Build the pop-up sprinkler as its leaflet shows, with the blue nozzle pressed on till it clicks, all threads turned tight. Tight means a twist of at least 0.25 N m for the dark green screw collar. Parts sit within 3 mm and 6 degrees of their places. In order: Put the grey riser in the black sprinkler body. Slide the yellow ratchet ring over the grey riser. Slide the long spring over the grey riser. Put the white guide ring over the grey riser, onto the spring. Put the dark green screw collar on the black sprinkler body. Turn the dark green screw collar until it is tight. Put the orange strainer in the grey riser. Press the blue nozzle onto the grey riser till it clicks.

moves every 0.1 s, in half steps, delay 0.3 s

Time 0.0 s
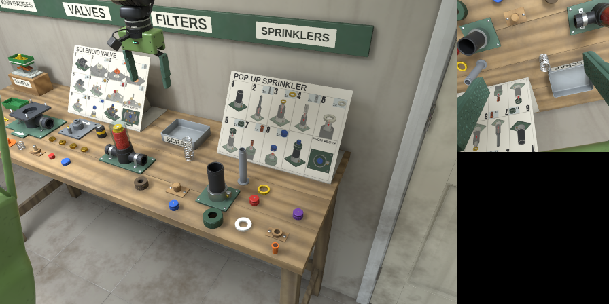C536 R440607479500600500411500546104e404515373

hold
B500495499
B500484497
B500469494
B500456492
B501450491
B501451491
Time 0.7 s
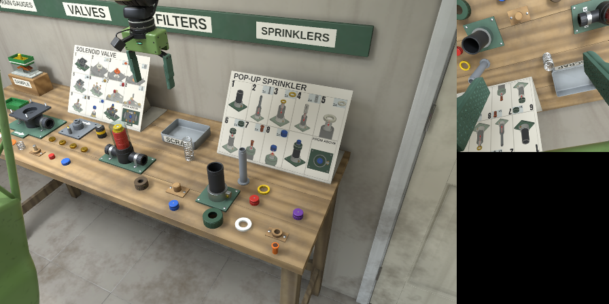C536 R447607475500600500412500547104e410515370

B501457492
B501469495
B500485497
hold
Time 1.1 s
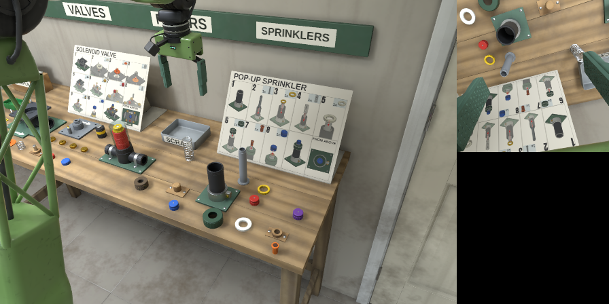C536 R471607464500600500413500549104e431515359

hold
hold
hold
hold
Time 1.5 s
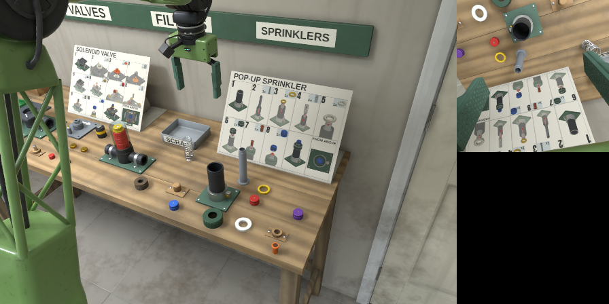C536 R475607462500600500413500550104e434515357

R517522507500500500460
R534546515500500500460
R546572522500500500460
R549586518500500500460
R550594520500500500468
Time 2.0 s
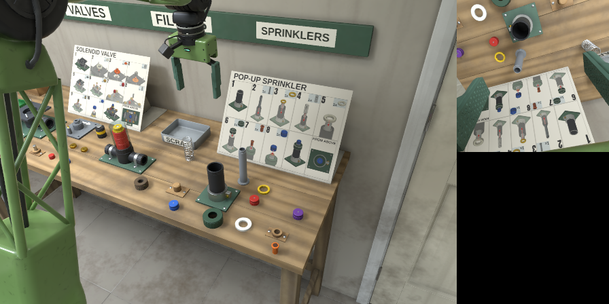C536 R477610463500600500413500550098e436516361

R551594522
R547594520
R547594520
R546596519
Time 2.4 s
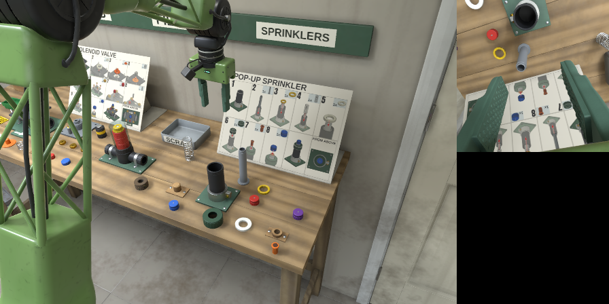C536 R487629467500600500413500550046e445521372

R543594517
R534580515
R523562512
R512534504
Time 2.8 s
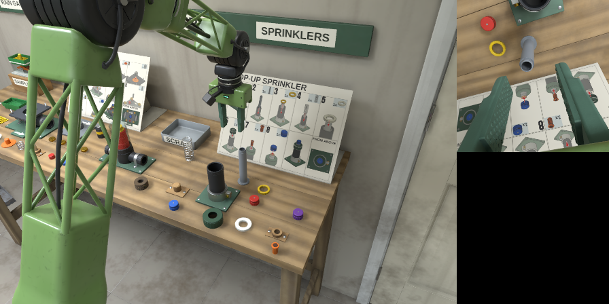C536 R497647471500600500413500550046e452527381

hold
hold
hold
hold
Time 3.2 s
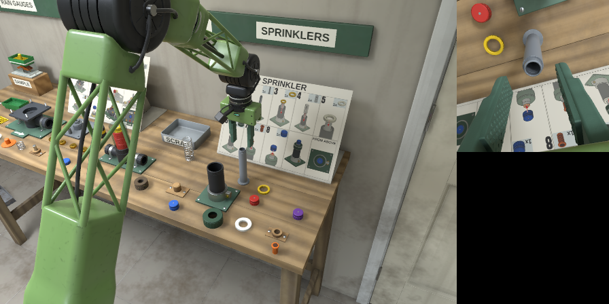C536 R502661474500600500413500550046e458532389

hold
hold
R499500502
hold
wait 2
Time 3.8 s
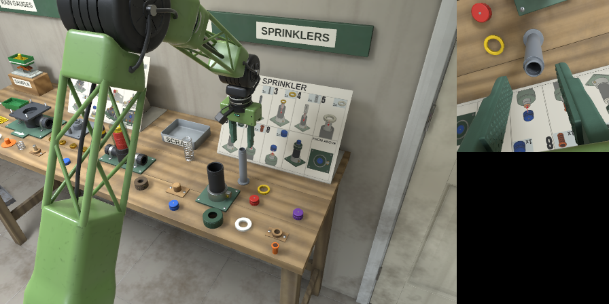C536 R502661473500600500413500550046e457532389

R498518499500500500488
R498536499
R502546501
R502546501
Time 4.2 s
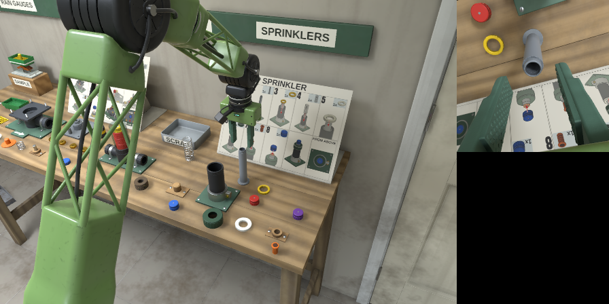C536 R502662473500600500413500550045e458532390

R500540500
R498528499
R500512500
hold
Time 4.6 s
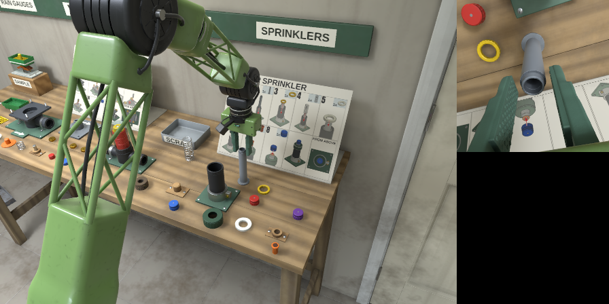C536 R502672474500600500413500550034e460536394

R500502500
R500500500500500500482
R500500500
hold
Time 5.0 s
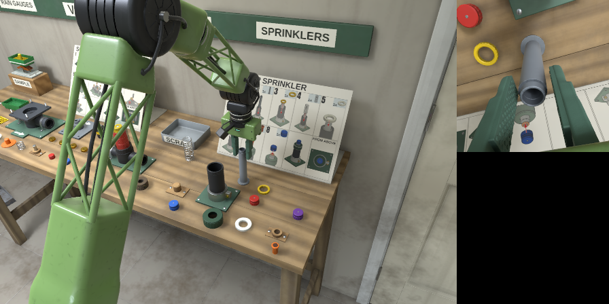C536 R502673474500600500413500550034e460536395

hold
hold
hold
R500500500500500500490
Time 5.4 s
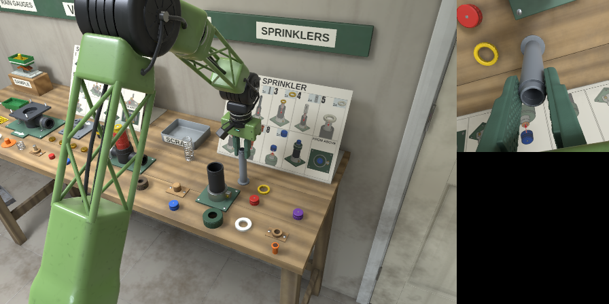C536 R502673474500600500413500550024e460536395

hold
hold
hold
hold
R500472500
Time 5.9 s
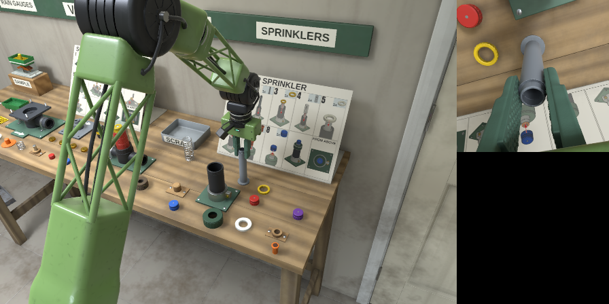C536 R502673474500600500413500550023e460536395

R498444499
R494418495
R489408492
R480404483
R472408477
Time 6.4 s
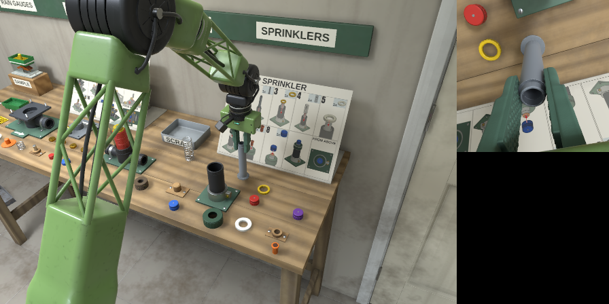C536 R501663473500600500413500550023e458532390

R461416469
R451426462
R438446452500500500500
R434470448
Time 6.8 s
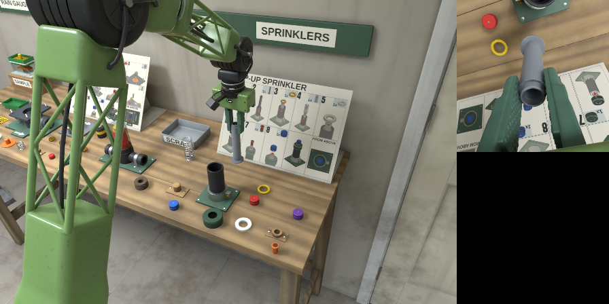C536 R495643468500600500413500550023e450525377

R449500458
R467524473
R486524489
hold
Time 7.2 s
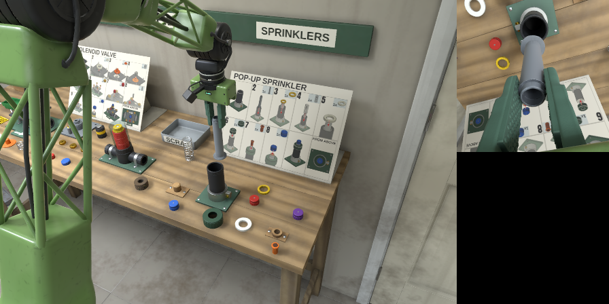C536 R483636458501600501413500550023e441518365

hold
hold
hold
hold
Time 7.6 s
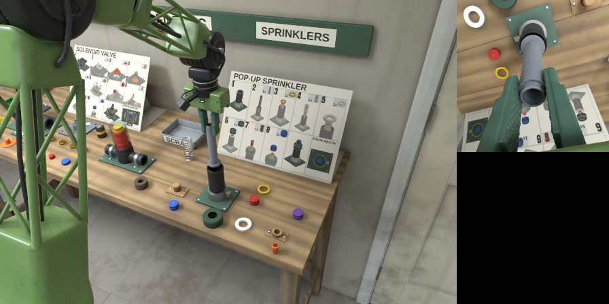C536 R481639457500600500413500550023e440518365

hold
R502502501
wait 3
R500510500
R502520501
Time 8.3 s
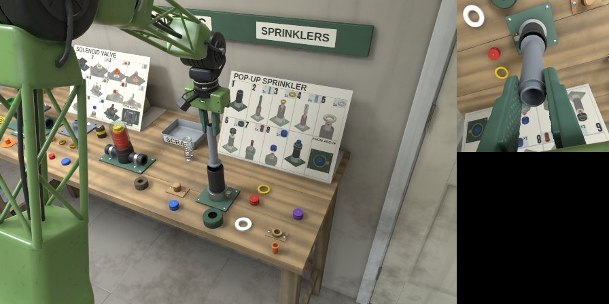C536 R481639457500600500413500550023e440518365

R500524503
R500526500
R498538499
R500552500
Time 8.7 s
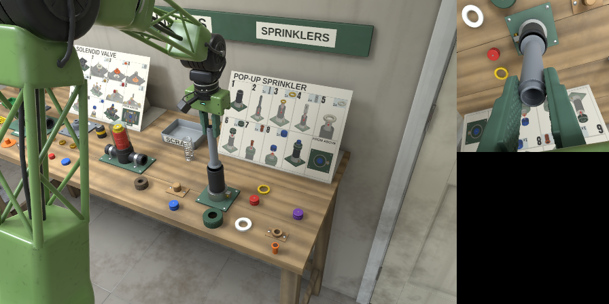C536 R481642457500600500413500550023e441519367

R500562500
R500568500
R500568500
R500562500
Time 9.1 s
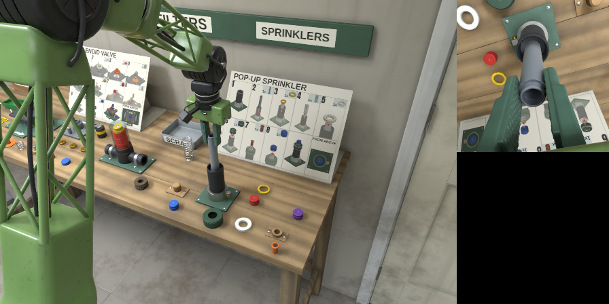C536 R481651457500600500413500550023e443521372

R500544500
R500530500500500500514
R500514500
hold
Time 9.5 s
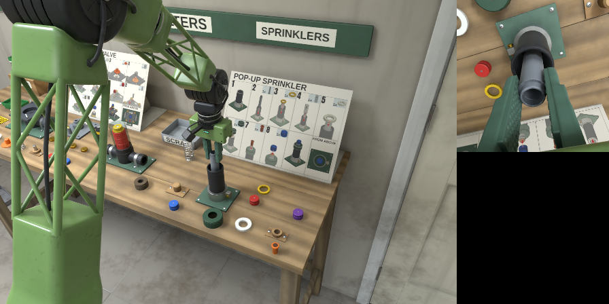C536 R481665457500600500413500550023e446525379

hold
hold
hold
hold
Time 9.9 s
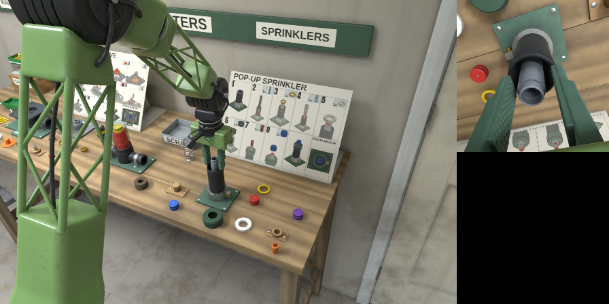C536 R481668457500600500413500550038e447525380

hold
hold
hold
hold
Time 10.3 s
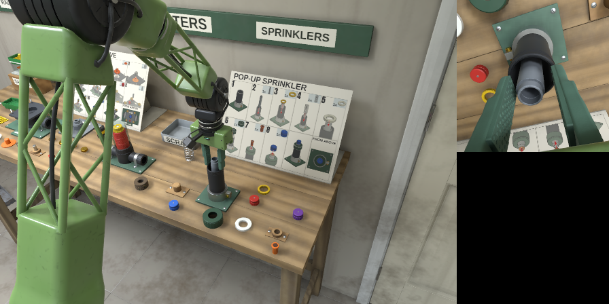C536 R481668457500600500413500550038e447525380

R500496500
R500472500
R504444501
R528430503
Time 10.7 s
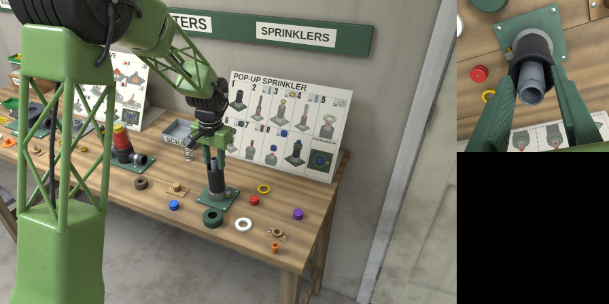C536 R481668457500600500413500550038e447525380

R555438506500500500520
R579478511
R588518513
R589552514
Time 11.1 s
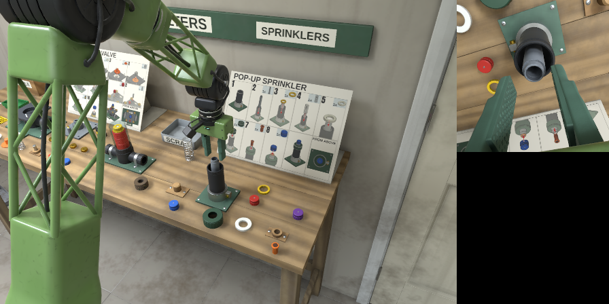C536 R485656458500600500413500550038e447523374

R580564509
R570576510
R558586508
R545594506
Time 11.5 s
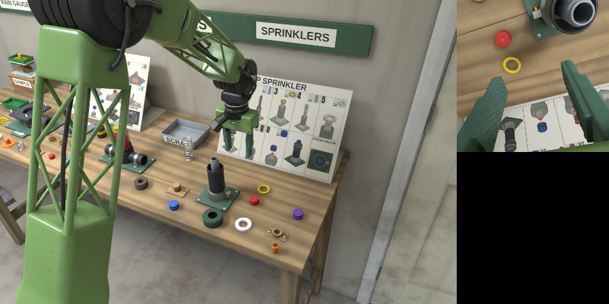C536 R503661460500600500413500550058e459529382

R534594505
R522582504
R512562501
R503534500
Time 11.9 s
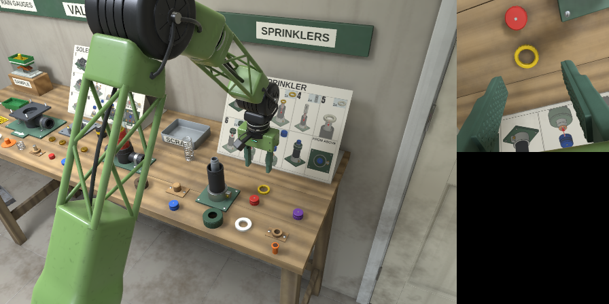C536 R515680462500600500413500550058e471539393

hold
hold
hold
R500520500500500500489
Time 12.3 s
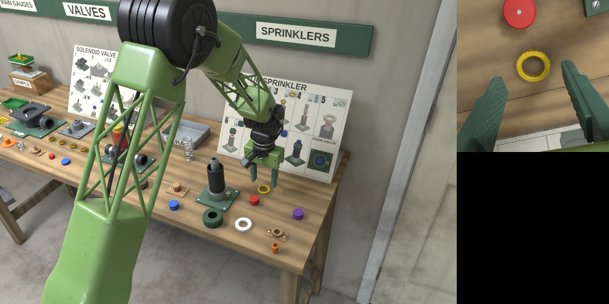C536 R518692462500600500413500550058e474543397

R499538502
R500540503
R502528501
R500514500
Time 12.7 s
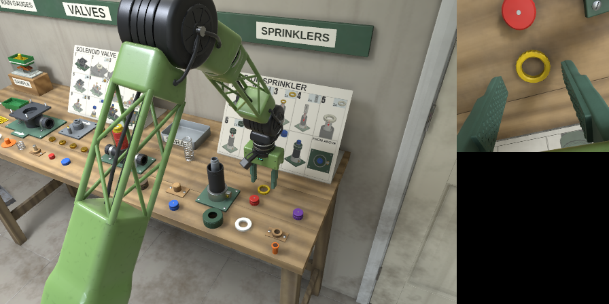C536 R517694462500600500413500550053e476545399

R500506500
hold
R500500500500500500484
hold
